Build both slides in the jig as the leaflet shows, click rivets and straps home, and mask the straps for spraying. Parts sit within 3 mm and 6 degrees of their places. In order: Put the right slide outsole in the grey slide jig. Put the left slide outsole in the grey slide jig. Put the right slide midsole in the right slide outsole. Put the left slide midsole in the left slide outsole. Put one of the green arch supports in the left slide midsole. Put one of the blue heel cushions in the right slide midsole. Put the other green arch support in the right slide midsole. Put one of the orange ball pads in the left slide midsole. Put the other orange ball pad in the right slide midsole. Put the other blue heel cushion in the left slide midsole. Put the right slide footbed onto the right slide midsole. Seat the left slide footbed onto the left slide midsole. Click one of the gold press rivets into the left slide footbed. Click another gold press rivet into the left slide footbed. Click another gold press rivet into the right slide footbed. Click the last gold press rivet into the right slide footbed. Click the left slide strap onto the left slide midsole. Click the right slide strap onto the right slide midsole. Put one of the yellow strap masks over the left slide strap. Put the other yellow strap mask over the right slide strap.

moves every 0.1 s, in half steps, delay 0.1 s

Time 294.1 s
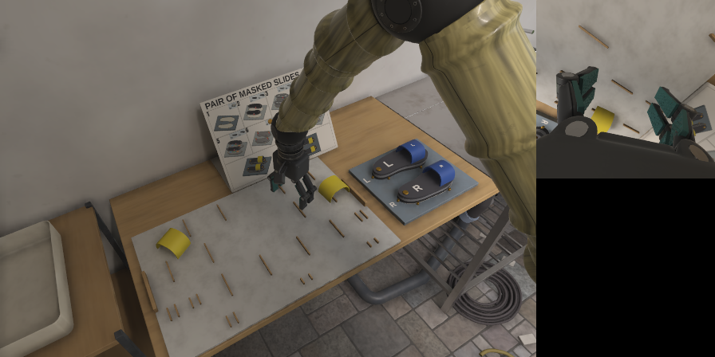C545 R502682414500600501425500566090e538530347

R379504471500488502500e445536473
R375504469500486502500e445538473
R374504467500486502500e445542473
R375504469502488502500
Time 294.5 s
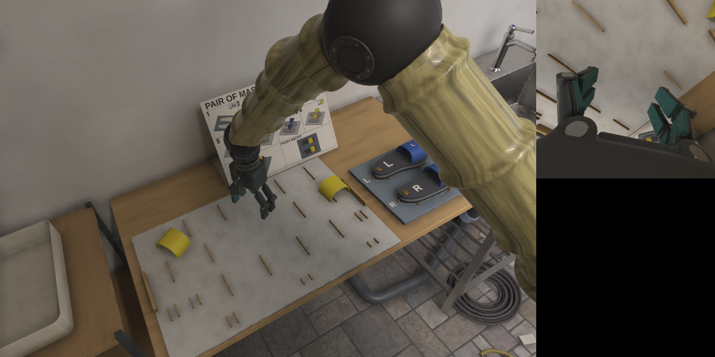C545 R475683407501600500419501559090e525539340

R377506469502488502500
R377504469500490502500
R377504469500492502500e448556482
R379506471500494502500e448562480
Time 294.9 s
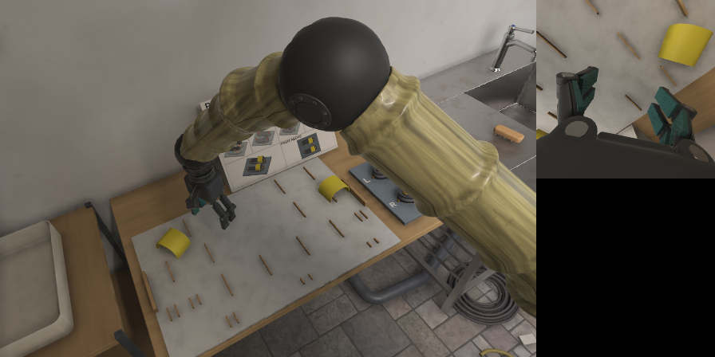C545 R448684400501600500414501551090e514549336

R389508473500496502500e454562485
R406512478
R435522486502498502500
R463532492
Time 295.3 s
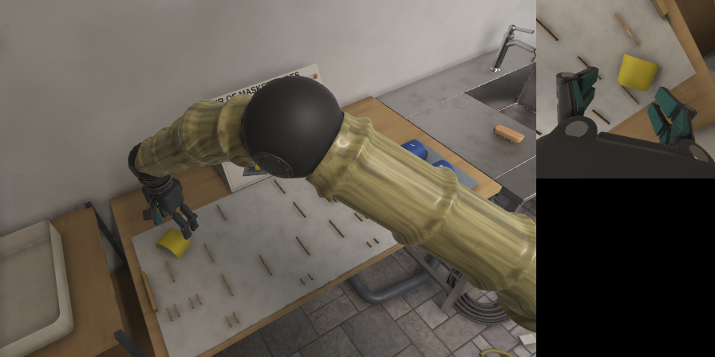C545 R422687394501600500413501549090e502565332

R486528498
R496518499
R502512500
R502510500
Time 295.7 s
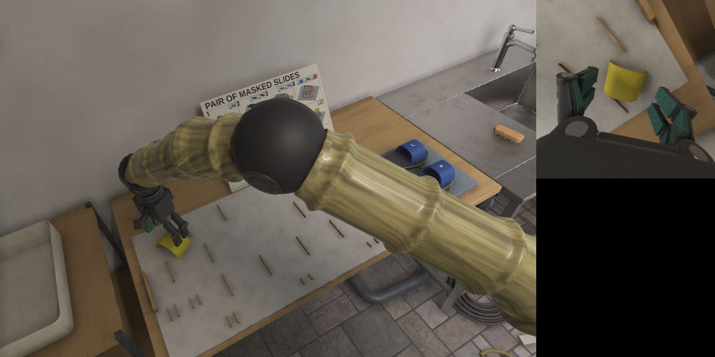C545 R419692393500600501412500548090e500568332

hold
R500502500
R500500500
hold
hold
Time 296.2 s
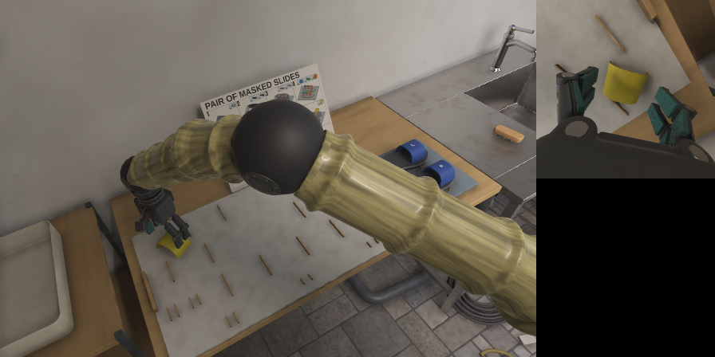C545 R419694393500600501412500548090e500569333

hold
hold
R502500500
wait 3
R500512500
R500526500
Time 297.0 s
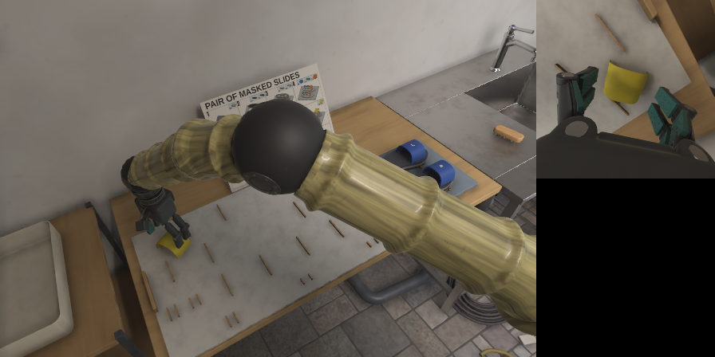C545 R419694394500600501412500548090e500569333

R502536500
R500536500
R500532498
R500522498500500500481
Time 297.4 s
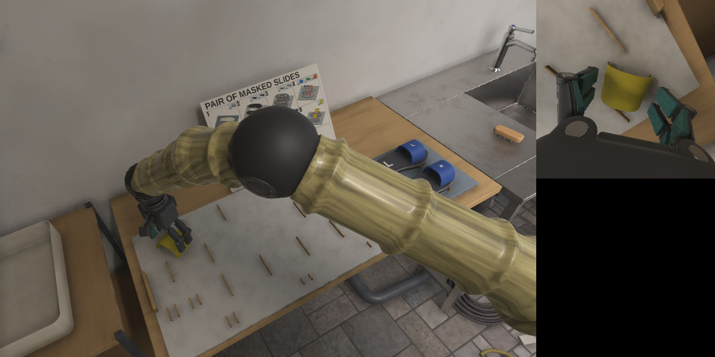C545 R420701394500600501412500548090e499573334

R500510500
hold
hold
R502496498
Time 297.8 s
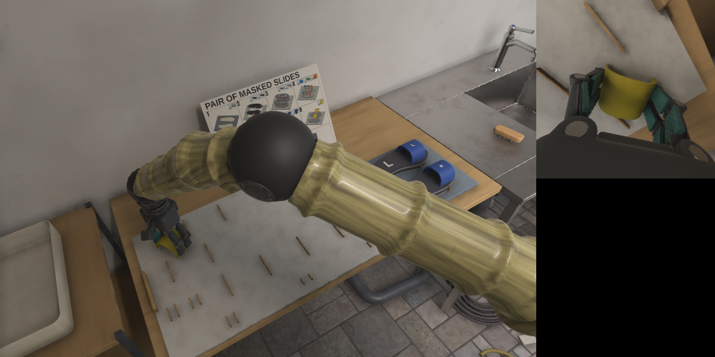C545 R420704394500600501412500548074e498575335

R504478499e503484490
R508458501e512470490
R529448510e523454497
R557452523e532444505
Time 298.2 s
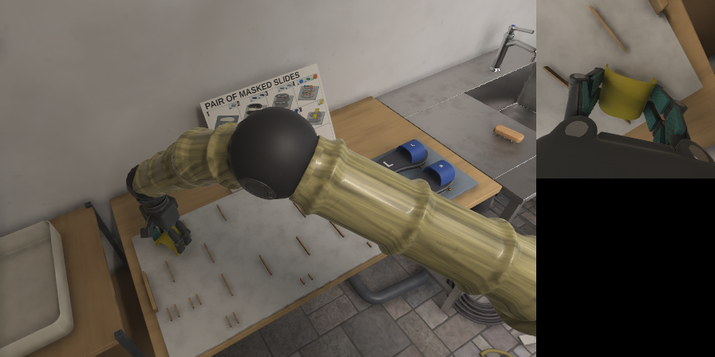C545 R420699394500600501412500548074e499571334

R587464538500504500500e542436517
R606478545500506500500e547438525
R616484548498506500500e550442530
R618486548498508498500
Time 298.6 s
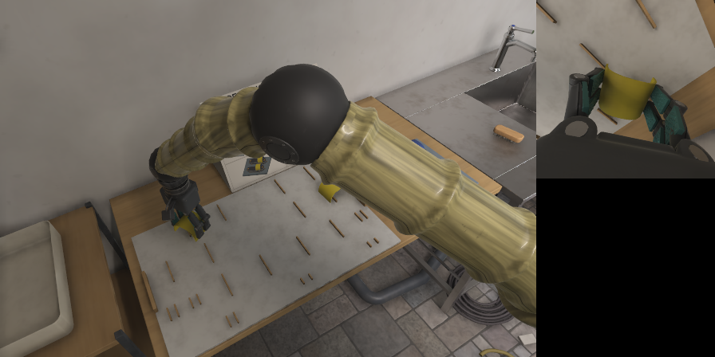C545 R437692401499600501413499550074e508558337

R618488548500512498500
R618488548500512498500
R618488548500512498500e552460532
R618488548500514498500e550464530
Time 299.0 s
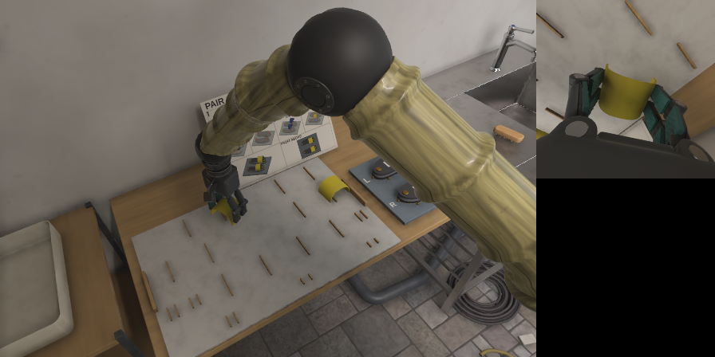C545 R463689411499600501417499556074e520547345

R616488546500514500500e552466532
R616486548500512500500
R618486548500512498500
R616488548500514498500
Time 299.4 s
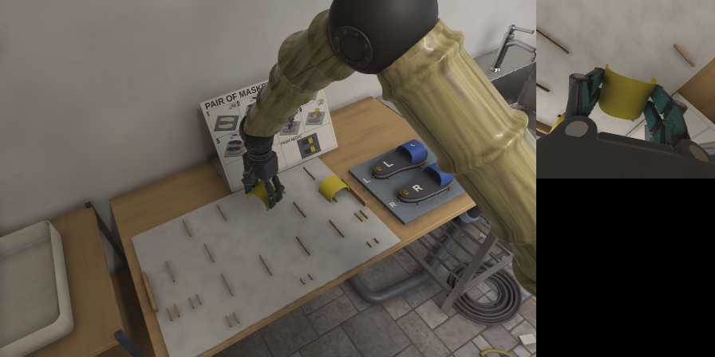C545 R488686422499600501423499564074e532539352

R616488548500514498500e555478535
R616488548500512498500e556480533
R618488548500512498500e558482533
R618488548500514500500e560484533
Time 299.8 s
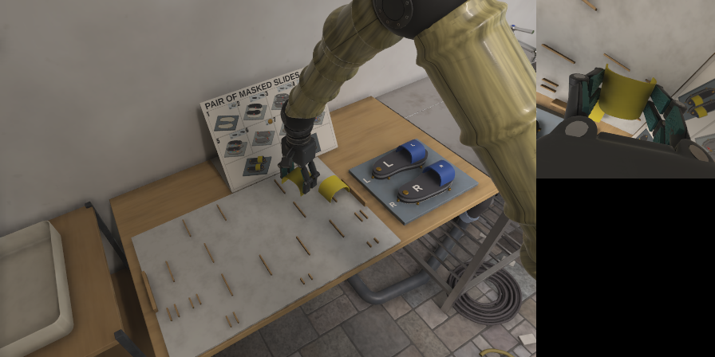C545 R514684432499600501430499571074e545533361

R618486548500514500500e560484533
R618486548500512498500
R616488546500512498500
R616488548500514498500
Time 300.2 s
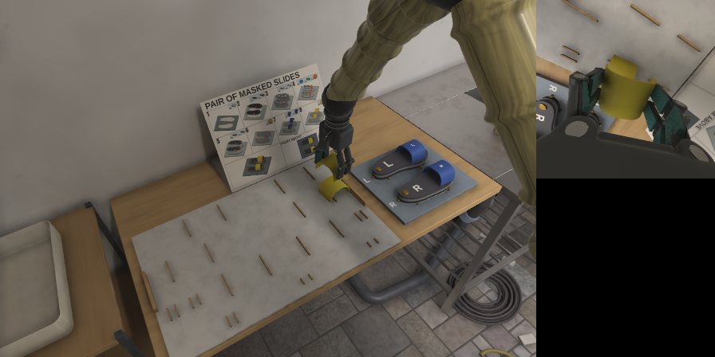C545 R539681443499600500437499578074e559530368

R616488548500514498500e558496529
R616486548500512498500e557498527
R616488548500512500500e559500527
R618486548502510500500
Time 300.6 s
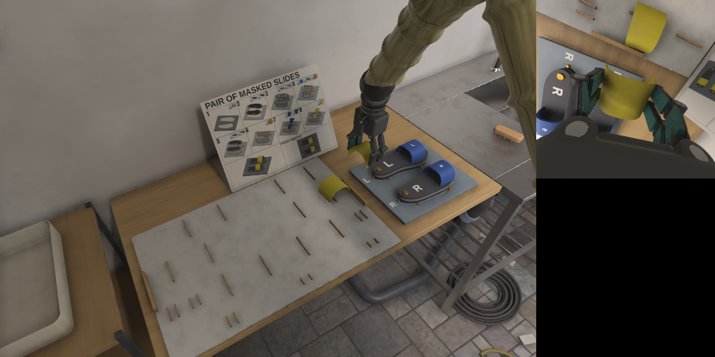C545 R565679453500600500445500584074e574529376

R618488548502508498500
R612488545500508498500
R603492542
R586498535e543512525
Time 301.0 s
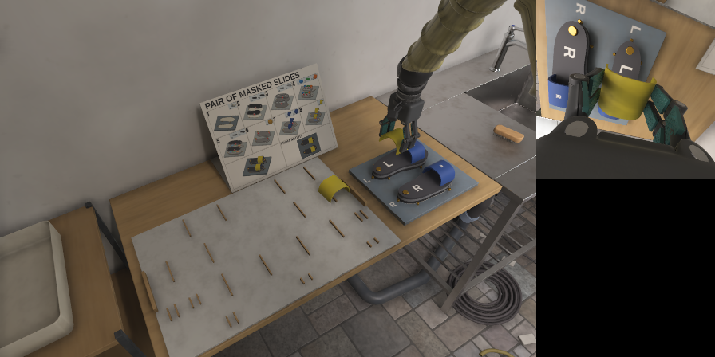C545 R590676463499600500451499587074e589529382

R557514523
R532526513
R513524506
R504514501
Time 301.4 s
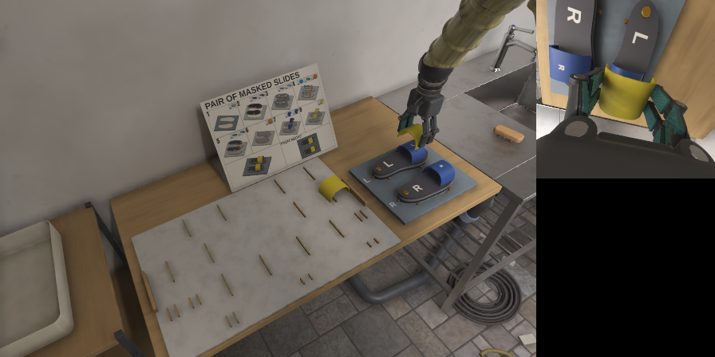C545 R604679469500600500452500587074e597533387

R498506498
R496506497
R498504498
R500504498
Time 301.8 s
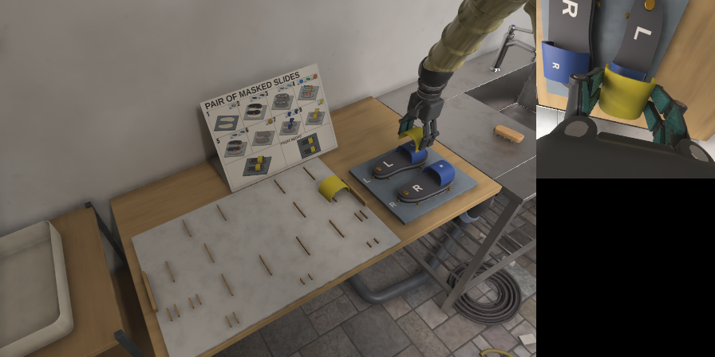C545 R604682470500600500452500588074e597534389

R500502498500502500500
hold
R498498498
hold
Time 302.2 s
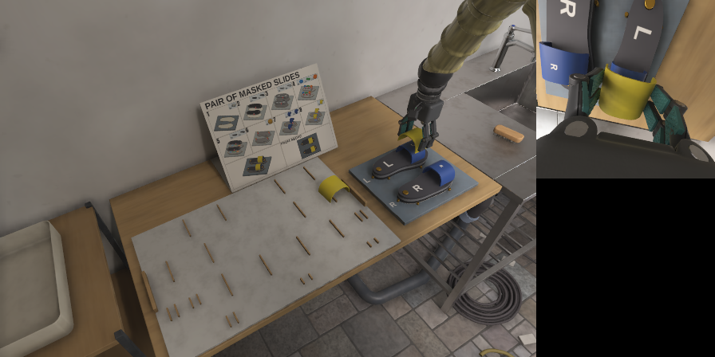C545 R604683470500600500452500588074e597535389

hold
R500500500
hold
hold
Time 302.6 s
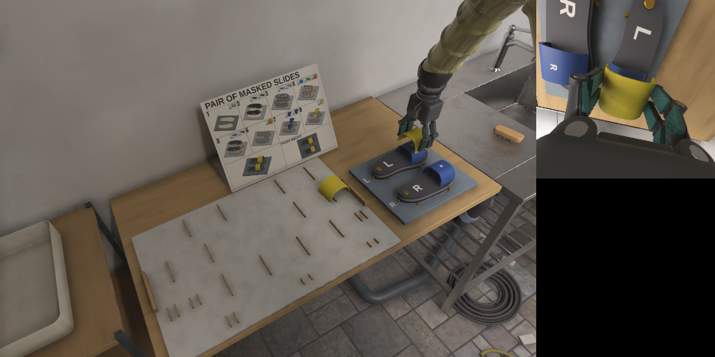C545 R604683470500600500452500588074e597535389

hold
hold
R499498496
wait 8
R500512500
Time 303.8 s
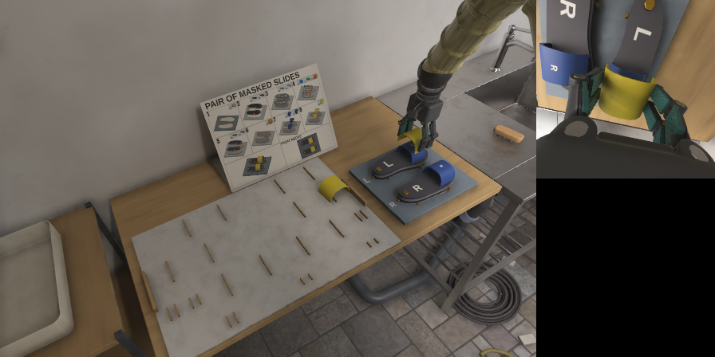C545 R604683469500600500452500588074e597535389

R502526500500500498500
R502530500
R500528500
R500524500
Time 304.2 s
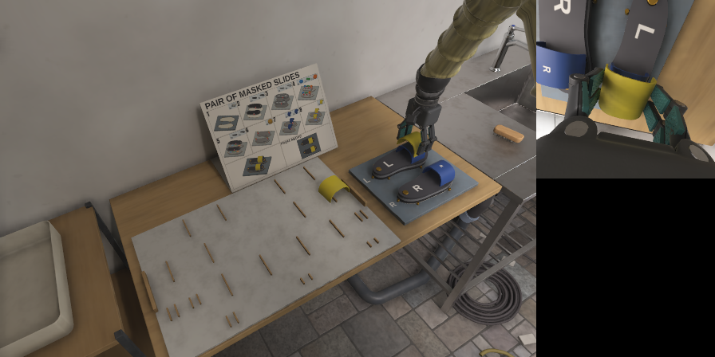C545 R604688470501600500452500588074e596538393

R500520498
R498516498
R498512498
R500508500
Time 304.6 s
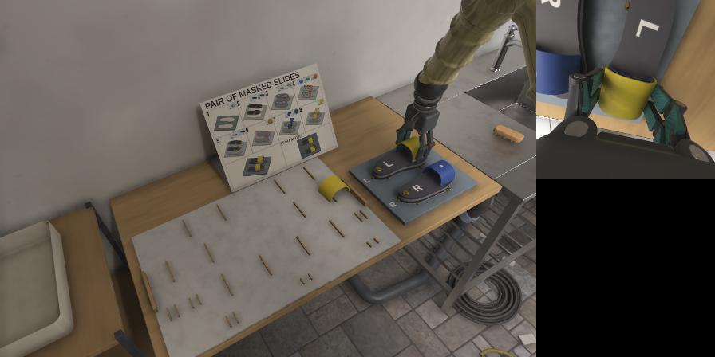C545 R604693470501600501452500588074e597540395

R500504498e495504503
Re494502501
hold
hold
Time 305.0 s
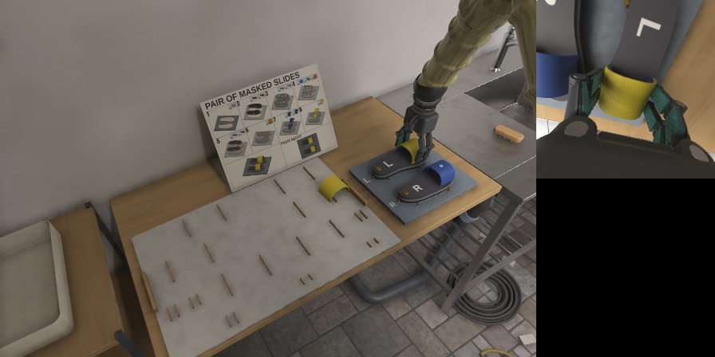C545 R604694470501600501452500588074e596541395

R500498500500500500511
hold
hold
hold
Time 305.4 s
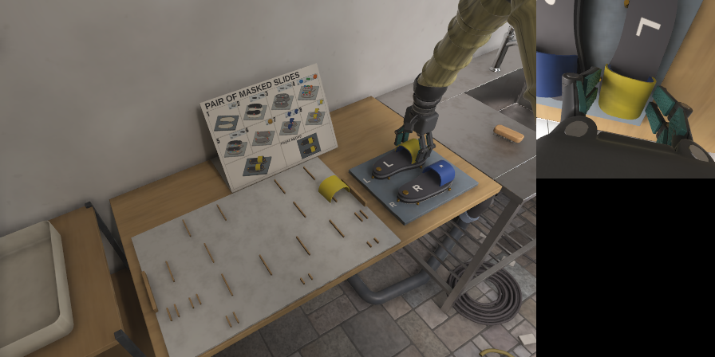C545 R604694470501600500452500588086e596541395

R500486498
R500464498
R491446493
R474438484
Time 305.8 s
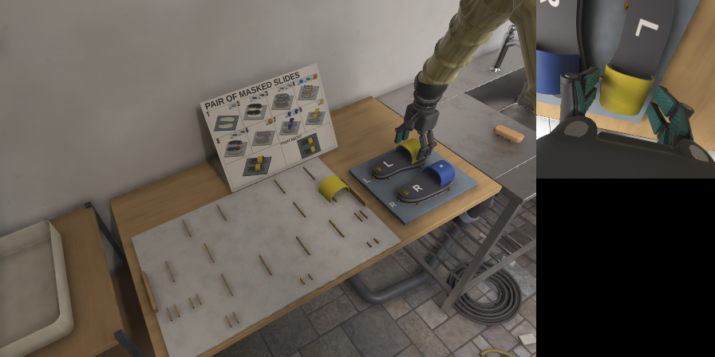C545 R605691470501600500452500588085e596539394

R448446472500498500487e464466458
R418464457e447474460
R397484448500496500500e439482464
R387498446e434490468
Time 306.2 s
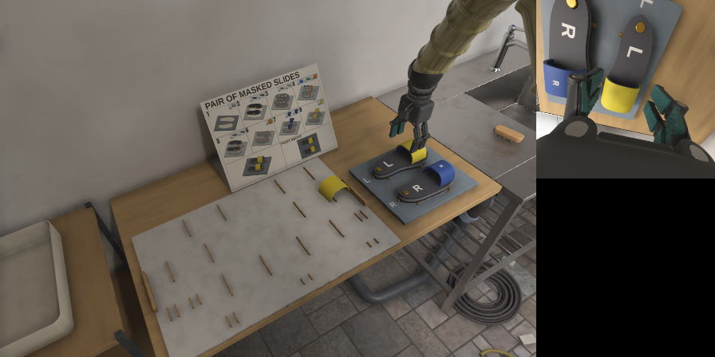C545 R594680465500600501452500587072e589531384

R387508446500496500500e434498472
R387514448498496502500e434500470
R387514448498496502500
R383510446500496502500
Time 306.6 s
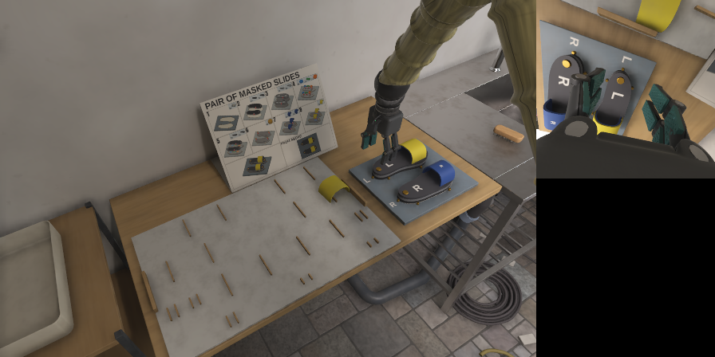C545 R570681453501600501449500586072e574530377

R389510445
R402512451500498502500
R427522465500498502500e454512485
R452532481e466518499
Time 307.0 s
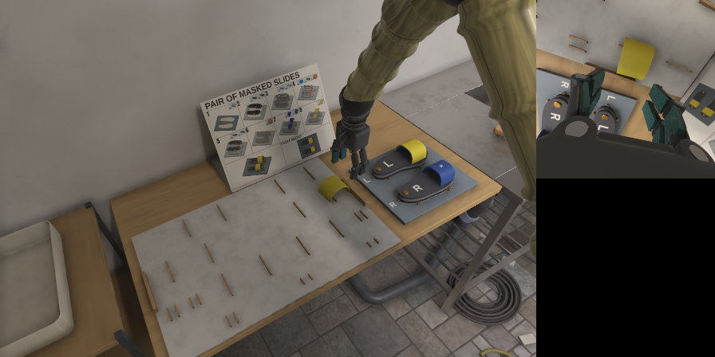C545 R544685441500600501447499585072e557531369

R477532490
R492522497
R500514498
R502510498
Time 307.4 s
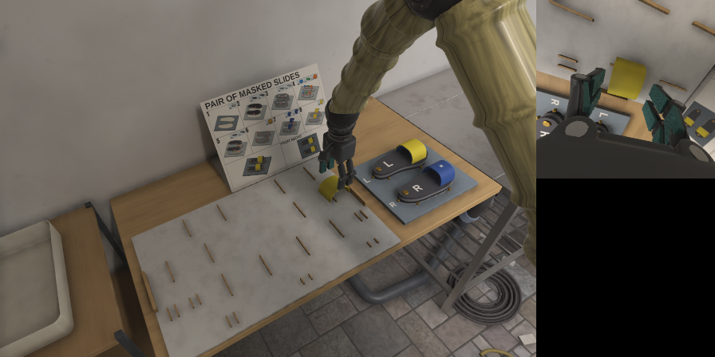C545 R539690439500600501447499585072e555534370

R500508498
R500504500
hold
hold
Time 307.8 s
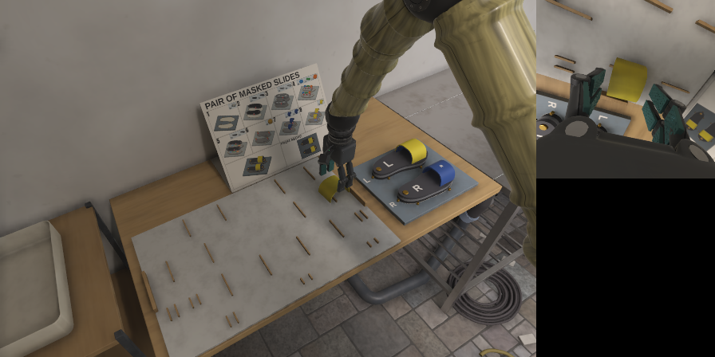C545 R539692439500600501447499585072e555535372

R500500498
hold
hold
hold
R498512498
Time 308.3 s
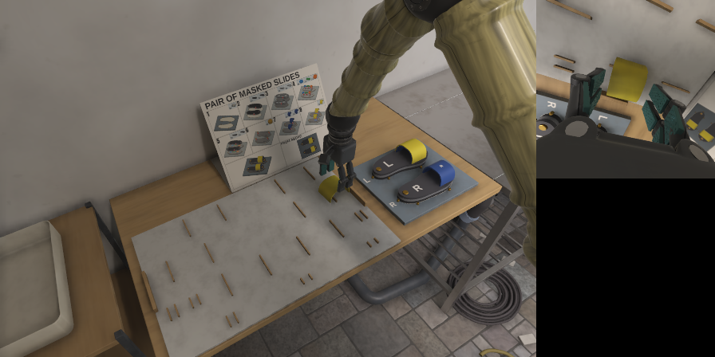C545 R539693439500600501447499585072e555535372

R496524497
R498526500
R498520500500498500482
R500510498
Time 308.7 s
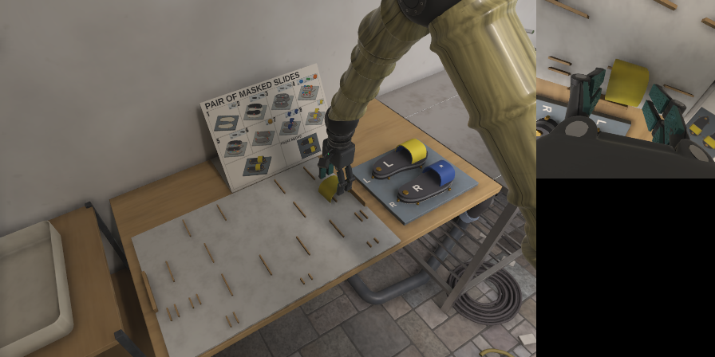C545 R539697439500600501447499584072e554538375

R500502498
hold
R500496500
R502478500
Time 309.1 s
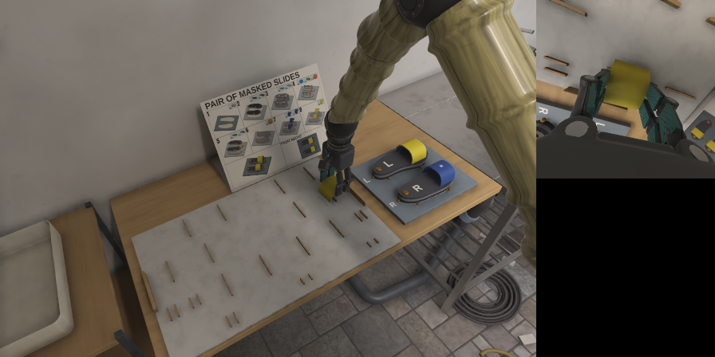C545 R539698439500600501446499584058e554539375

R506456499500502500500
R523438497500504500500e513462466
R544432501500510498500
R570442503500528498500
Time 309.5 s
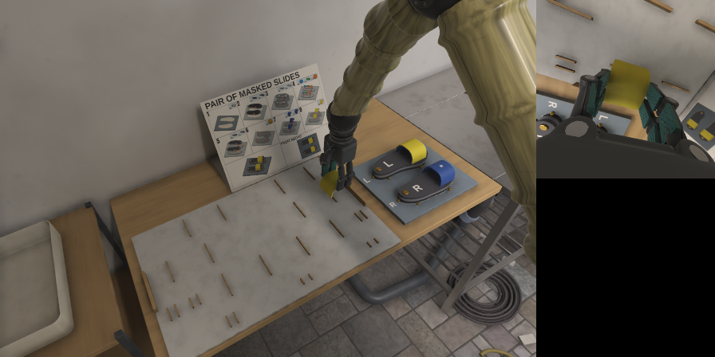C545 R541690439499600500447499585058e557533371

R590458504500548500500
R598470505500562500500e519482485
R598478507498568500500e504492488
R592482506500568500500e497496493
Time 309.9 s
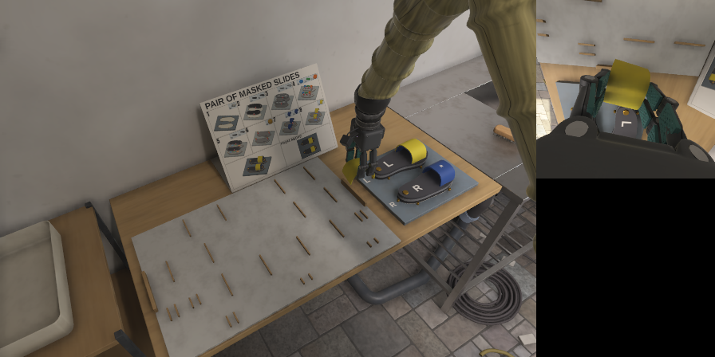C545 R559680440499600501477499597058e563527366

R592484504500568498500e497498495
R594484504498568498500e496502499
R596484505498568500500e495506503
R594484504500568500500e495506507
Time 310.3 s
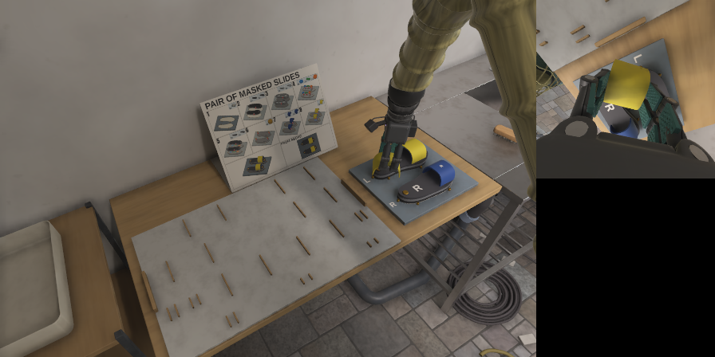C545 R582676442499600500534500594058e564526366

R594484504500568498500e494510511
R594482504500566498500e496512514
R596484505498564500500e497516520
R592488504498550500500e509514524
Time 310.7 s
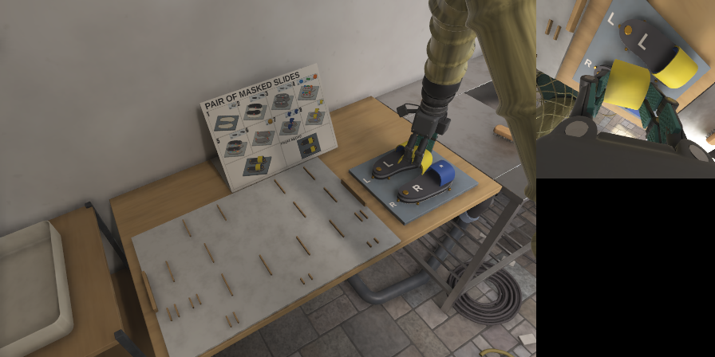C545 R602672443500600501575500566058e564528369

R582494504500532500500e518510525
R558510503500516498500e522510528
R534522501500506498500e520510527
R512522500e511510518
